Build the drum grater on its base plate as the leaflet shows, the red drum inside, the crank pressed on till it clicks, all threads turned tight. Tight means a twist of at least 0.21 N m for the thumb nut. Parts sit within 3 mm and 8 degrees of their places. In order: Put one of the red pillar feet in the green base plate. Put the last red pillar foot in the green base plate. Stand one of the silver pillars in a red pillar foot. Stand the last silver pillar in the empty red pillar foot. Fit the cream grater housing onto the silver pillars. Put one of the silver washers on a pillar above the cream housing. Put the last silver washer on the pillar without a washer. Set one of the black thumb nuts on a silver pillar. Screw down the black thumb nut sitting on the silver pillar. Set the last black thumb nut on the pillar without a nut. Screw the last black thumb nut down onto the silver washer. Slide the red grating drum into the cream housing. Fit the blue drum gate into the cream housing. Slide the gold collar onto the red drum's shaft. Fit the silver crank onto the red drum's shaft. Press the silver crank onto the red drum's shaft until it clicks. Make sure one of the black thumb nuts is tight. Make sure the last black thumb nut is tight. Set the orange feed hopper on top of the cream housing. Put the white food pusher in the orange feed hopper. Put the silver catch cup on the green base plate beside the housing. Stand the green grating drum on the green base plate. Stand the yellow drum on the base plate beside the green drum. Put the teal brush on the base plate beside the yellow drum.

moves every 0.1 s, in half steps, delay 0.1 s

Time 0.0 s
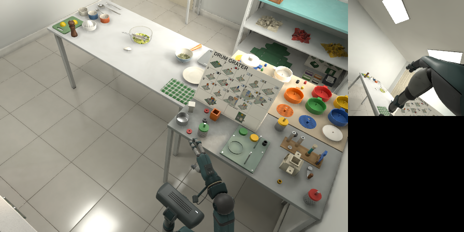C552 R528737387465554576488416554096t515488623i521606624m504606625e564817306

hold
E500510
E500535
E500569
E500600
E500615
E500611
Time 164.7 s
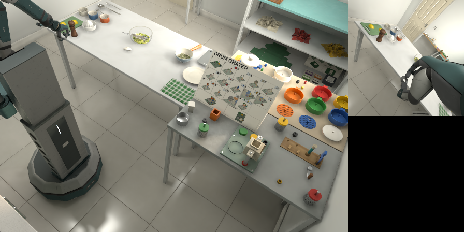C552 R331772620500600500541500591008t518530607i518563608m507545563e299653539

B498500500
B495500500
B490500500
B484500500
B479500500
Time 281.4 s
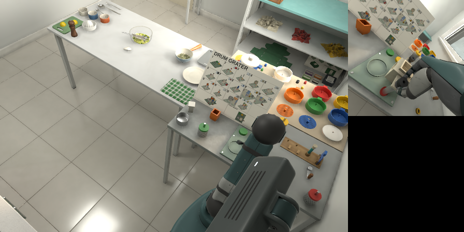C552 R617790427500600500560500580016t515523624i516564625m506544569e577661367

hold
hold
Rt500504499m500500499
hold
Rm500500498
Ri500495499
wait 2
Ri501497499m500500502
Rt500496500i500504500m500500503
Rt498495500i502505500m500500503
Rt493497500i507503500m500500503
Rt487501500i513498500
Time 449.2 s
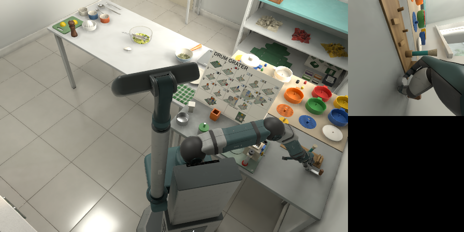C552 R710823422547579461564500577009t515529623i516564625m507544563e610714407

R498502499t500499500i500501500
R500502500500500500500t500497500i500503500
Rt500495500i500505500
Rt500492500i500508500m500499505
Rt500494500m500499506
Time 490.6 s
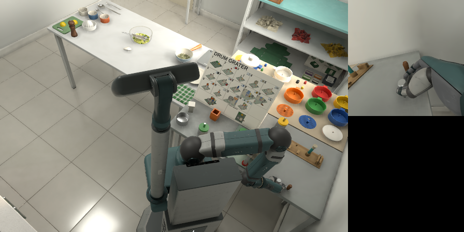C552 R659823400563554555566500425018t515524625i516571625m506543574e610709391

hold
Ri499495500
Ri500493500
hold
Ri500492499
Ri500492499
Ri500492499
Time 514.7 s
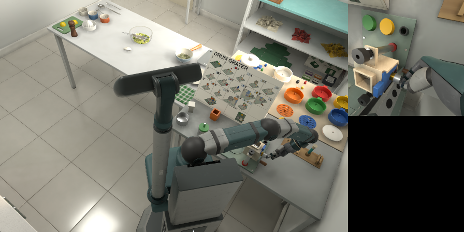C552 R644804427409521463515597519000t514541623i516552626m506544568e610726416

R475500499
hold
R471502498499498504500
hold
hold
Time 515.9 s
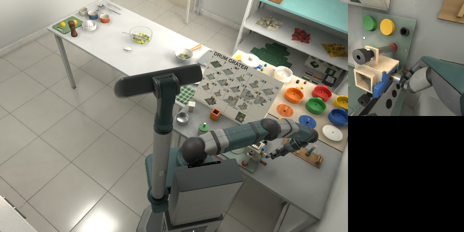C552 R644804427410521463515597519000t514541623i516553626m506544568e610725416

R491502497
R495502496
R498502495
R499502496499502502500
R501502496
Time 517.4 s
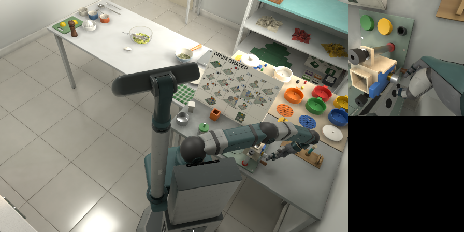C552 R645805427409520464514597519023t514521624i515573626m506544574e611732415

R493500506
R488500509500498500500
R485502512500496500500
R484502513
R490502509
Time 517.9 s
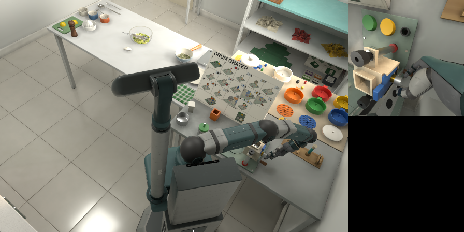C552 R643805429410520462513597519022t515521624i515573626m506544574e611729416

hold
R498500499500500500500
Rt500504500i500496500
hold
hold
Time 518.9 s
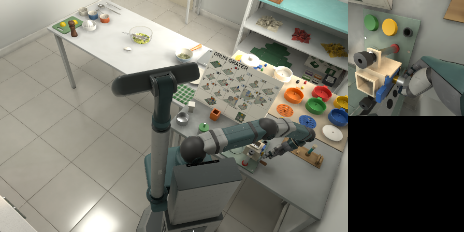C552 R642805429410520461513597518013t515526624i516567626m506544574e610728417

Ri500496500
R500500500i500495500
Rt500501500i500499499
Rt500505499i500495498m500500499
Rt501509498i501492497m500500497
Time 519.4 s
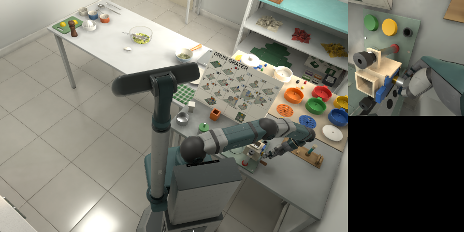C552 R642806429410520461513597518014t515524624i516563626m506544574e610728417

Rt500505500i500495499
Rt500504500m500500497
Ri501494499m500500497
Rt500506499i501493498m500500497
Ri501492498m500500497
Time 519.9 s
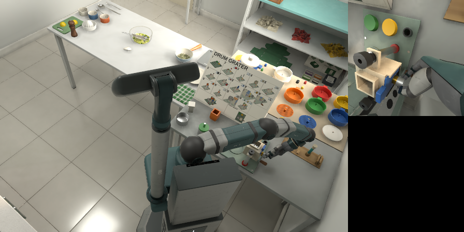C552 R642806429410520461513597518012t515525624i515562626m506544570e610728417

Rt501507498m500500497
Rm500500497
Rt501508498m500500497
R503500499i501492498m500500497
R505500498i501491498
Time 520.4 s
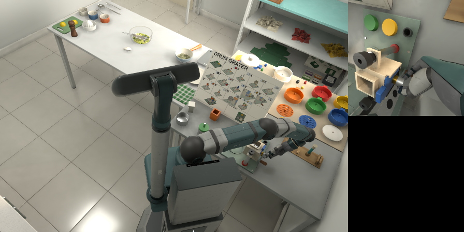C552 R642806429410520461513597518012t515526624i515562626m506544566e610728417

R505500498m500501498
R503500497
Rt500508498
Rt500509498i502490497m500500499
R502498501500500500500t499511498i502489497
Rt499512498i502488496
hold
Ri502487496
hold
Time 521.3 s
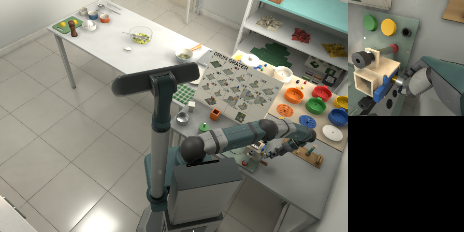C552 R643806429410520462513597518012t516526625i516562626m507545563e610729417

hold
hold
R503500499
R505500498
R505500498500502500500
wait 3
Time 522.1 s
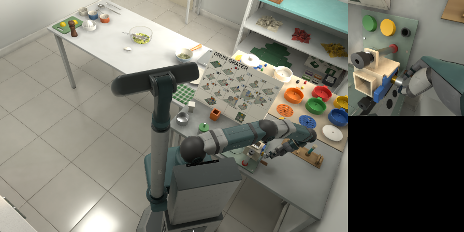C552 R643806429410520462514597518012t516526625i516561626m507545563e611730417

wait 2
R500500500
R497500501500498500500
R496498501
R496498501503498497500
R497498501504496495500
R497498501506494496500
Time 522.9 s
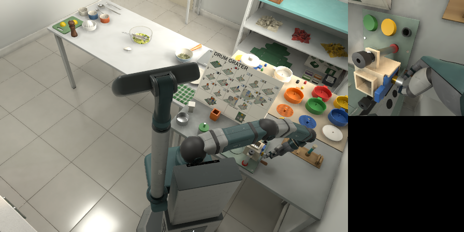C552 R642806429410521462514597519012t515526625i516561626m507545563e610727417

R499498502506494496500
R498498499507496494500
R498498499505496493500
R498498499505496493500
R498498499506496496500
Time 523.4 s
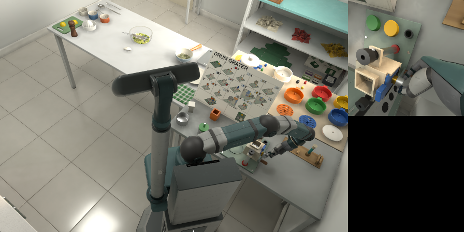C552 R642805429413527459518595524012t515526625i516561626m507545563e609721417

R500498500503496497500
hold
hold
hold
Rt500506498i501494498
Rt500499500i500499500
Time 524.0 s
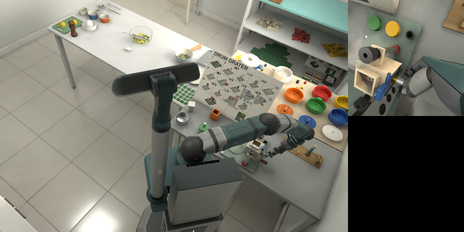C552 R642805429415530457520594527012t515526625i516561626m507545563e609719417

Rt500498500i500502500
Rt500496500i500504500
Rt500492500i500511499m500500502
Rt500494500i499512499m500497504
Rt500499500i499507500m500499508
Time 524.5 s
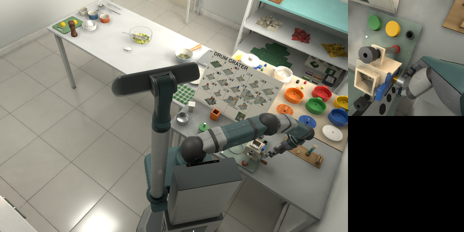C552 R642805429415530457520594527021t515520625i516569626m506545564e609719417

Ri499501500m500499508
R508498495500502500500i500498500m500500506
R528494482500506500500m500500504
R533494480500506500500t500501500
hold
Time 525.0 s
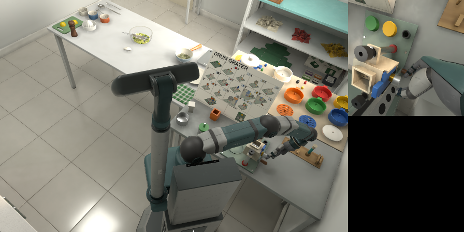C552 R646805427414530460520594526022t515521625i515573625m507543573e610721416

R503498499
hold
R500500500
hold
hold
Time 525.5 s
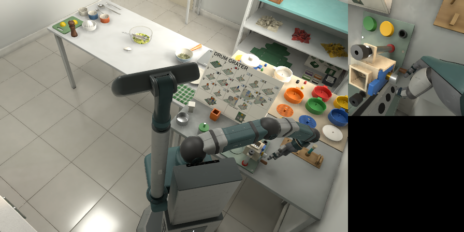C552 R647804426413530460520594526021t515521625i515573625m507543574e610723415

R500496500
R500486500e500486500
R500470500e500470500
R500458500e500456500
R498448499e500450500
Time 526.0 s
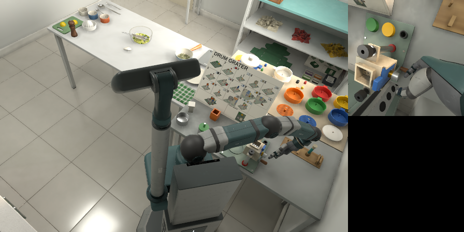C552 R647800426413530460520594526021t515521625i515573625m507543574e610720415

R500446500e498450499
R500456500e500458500
R500458500e500458500
R500456500e500456500
R498456499e500454500
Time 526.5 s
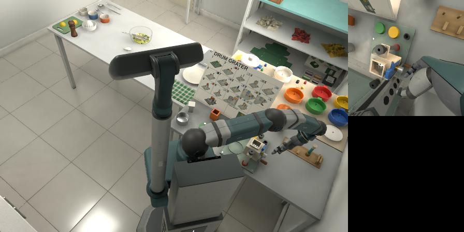C552 R647787427413530460521594526021t515521625i515573625m507543574e610708415

R498458499e500456500
R500458500e500458500
R500458500e500458500
R500464500e500464500
R500476500e502474501
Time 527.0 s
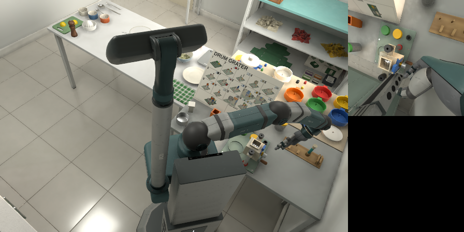C552 R647776426413530460520594526021t515521625i515573625m507543574e610697415

hold
hold
hold
hold
hold
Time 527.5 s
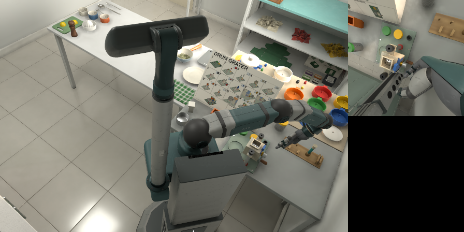C552 R647774426413530460520594526021t515521625i515573625m507543574e610694415

R491500501504498489500
R478502501508496477500
R464502500514494462500
R454504498517490453500
R449502499519488447500
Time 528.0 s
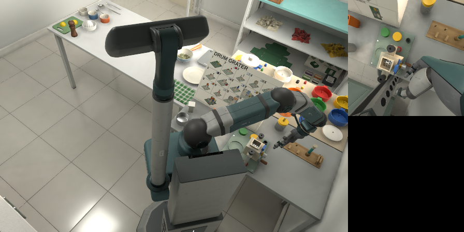C552 R642776427422549460537587534021t515521625i515572625m507543574e606678414

R448504498518488445500
R448506498518490445500
R446508497518488445500
R446508497518488445500
R446510497517488447500
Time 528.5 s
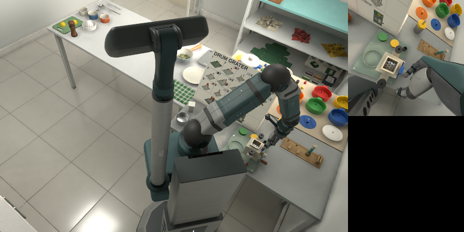C552 R630779426460585465567553551021t515521625i515572625m507543574e589648412

R448514498517488447500
R448516498515488446500
R452516497516490450500
R460516500513490458500
R474516501508494471500
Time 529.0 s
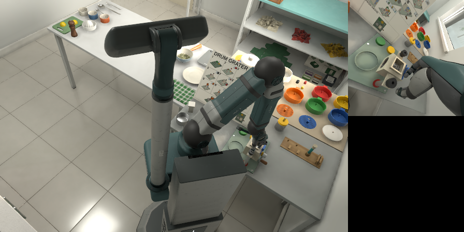C552 R619783426506597476577511563021t515521625i515572625m507543574e581641411

R485514501504496482500
R494510500
R498508499501500496500
R500504500
R500502500500500500500
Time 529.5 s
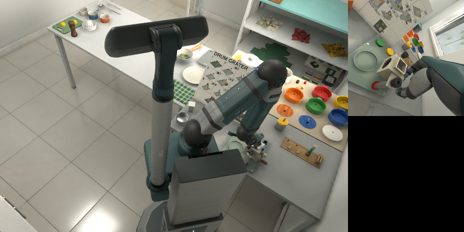C552 R616786426518596480576500566021t515521625i515572625m507543574e586645414

hold
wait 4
R499498502
hold
R499500502
hold
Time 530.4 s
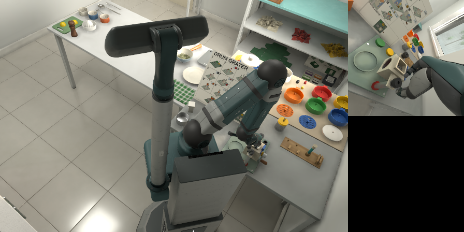C552 R616786426518596480575500566021t515521625i515572625m507543574e585646414

hold
R502506501502502501500
R501516503503504503500
R501524503
R499528502
R500518500
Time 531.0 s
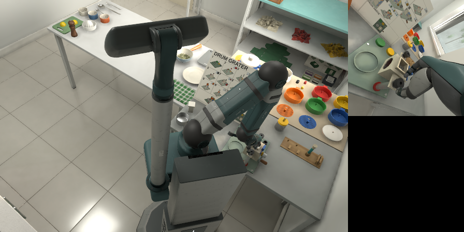C552 R616789427516597481577500564021t515521625i515572625m507543574e588648415

hold
hold
Rt500505500i500494500
Ri500490500
Rt500505500i500495500
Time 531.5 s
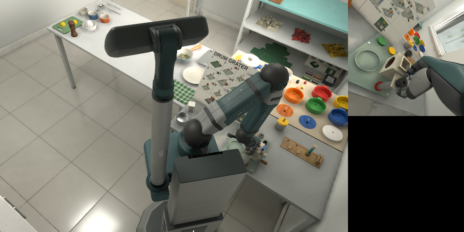C552 R616791427516597481577500564020t515522625i515572625m507543574e590651416

R500500500t500500499i500495500
Rt500509498i501493498
Rt502523493i503479493m500500498
Rt504536486i506468485m500500497
R500500500t504539484i506466483m500500497
Ri507466483m500500497
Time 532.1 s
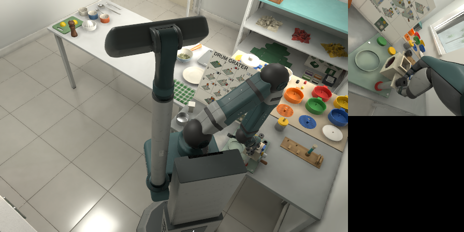C552 R616791427516597481577500564012t515526624i515564625m507543572e590651416

R502498501504506501500t505538484m500500497
R502498501509514505500m500500497
R502498501512518509500t505536485i506468484m500500497
R503498499512520509500t506534487i506470486m500500497
R503498499512520509500t506532488i505472488m500500497
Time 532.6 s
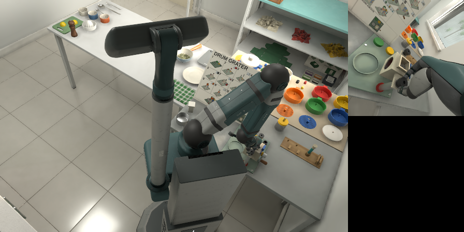C552 R616791427510598485582500557012t512526624i516563625m507543567e590650415

R503498499512520507500t507531489i504473489m500500497
R503498497511520506500t507531489i504474489m500501498
R503500497511518506500t507530489i503474489m500501498
R502500501509516505500t507531489i500473488
R502500501508512503500t508536485i498469484m500501499
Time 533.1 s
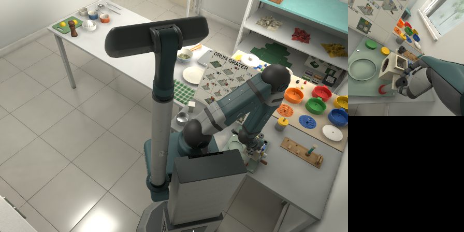C552 R617791426503600494591500542012t513526624i523563625m507544563e590650414

R503500499508512503500t510537484i500467483
R503498499508512503500t511536485i504469485
R503498497508514503500t512534487i504472487
R501500496508514503500t513533488i504473488
R501500496508514503500t513531488i503475489
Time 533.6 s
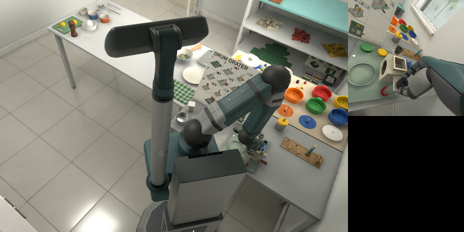C552 R617791427500600501595500532013t510526624i517563625m507545563e590650413

R501500496508514501500t513530489i503476490
R501500496508514501500t514529490i504477491
R501500496508512503500
R501500496508512503500i503478491
R501500496508514501500t514529490i501476490
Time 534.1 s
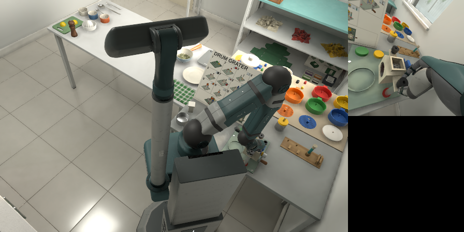C552 R617791426498600508598500521012t512526624i519563625m507545563e591651413

R501500498508514501500t514532488i502474488
R501500496508514501500t514531488i504476490
R501500496508512501500
R501500496508512501500t515531489i504477491
R501500496508512501500
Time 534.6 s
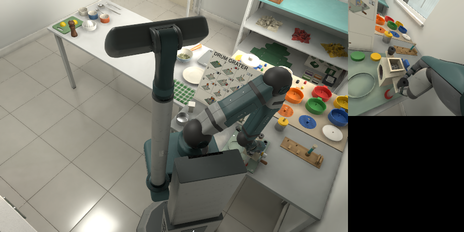C552 R617791427499599515599500511013t511526624i515563625m507545563e592651412

R502500494506512500500t517529489i504478491
R502500494506510500500
R502500494506510500500
hold
R504500495502504501500
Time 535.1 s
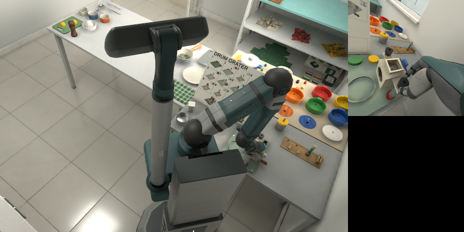C552 R616791426500598521600500504013t511526624i516564625m507545563e592652412

Rt518530489i504476491
hold
Ri503475489
R503498497t506529489i501473488
R500500500500500500500t497526490i501472487
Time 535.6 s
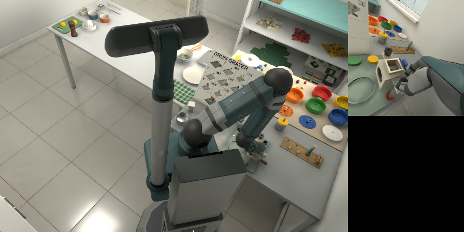C552 R617791426500598521600500503006t529532623i520561625m507545563e593652412

hold
Rt489521491
Ri504475488
Rt490509497i504476489
R485498495t493503500
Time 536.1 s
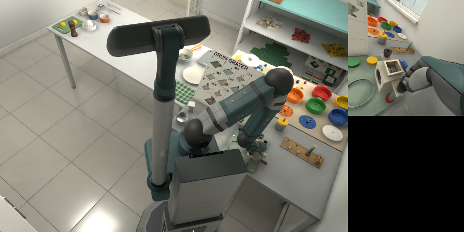C552 R619791427500598522600499503000t526555614i517555623m507545563e593653412

Rt493503500i504476489
Rt493505498i505474487
Rt494503498i504476488
R486498493t493492503i502488495m500499503
R486498491499502502500t491475507i499507501m500499504
Rt490465508i498518502m499500507
R486498493499500502500t489461508i498521502m499499505
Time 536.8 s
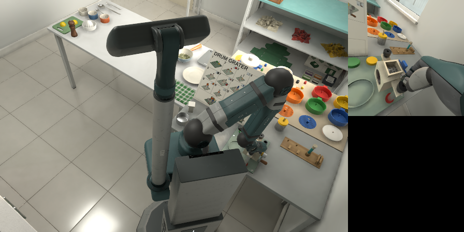C552 R619791427500598522600499502000t526554615i516556624m507544565e593652412

Rt486456508i499514501m500500503
Rt483453508i499505501m500500502
Rt481449506m500500502
Rt479447505i500499500m500500502
Rt478446503m500500502
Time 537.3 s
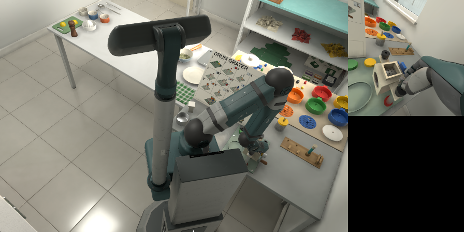C552 R621790427501597522600498501000t524544617i514575627m506544571e592652411

Rt477446502m500500502
Rt475447501m500500502
Rt474447500m500500502
R459506489t473449500
R459504489t473450499
R460500487t472452499
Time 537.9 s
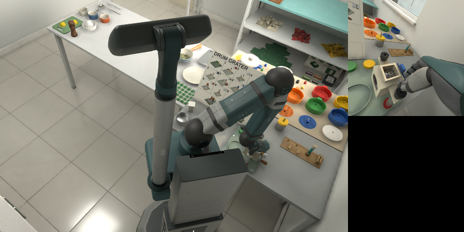C552 R622789427502597523600497501003t523541620i515574626m506543574e592651411

R460494487t472454498
R458490487t473455499
R458488487t474457499
Rt478456499
R466498490t480459499
